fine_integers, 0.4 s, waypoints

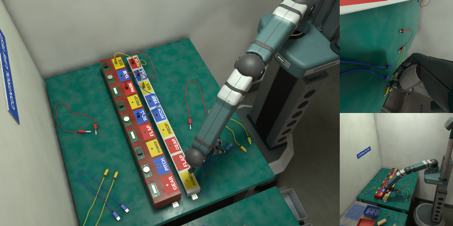R 444 248 46, -71 23 -67, -22 -97 -11, 8, tips 15 30 124, 16 63 125, 6 44 75. Base. Camera 879 729 1226, -21 -51 -83, -92 38 0
44417,24807,4552,-26974,2320,11776,813,1519,3046,12450,1558,6325,12525,620,4394,7453,0,0,0

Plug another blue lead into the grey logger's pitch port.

42137,23914,3360,-27066,2260,11865,840,1524,3041,12483,1546,6363,12527,600,4409,7398,-3,0,-1
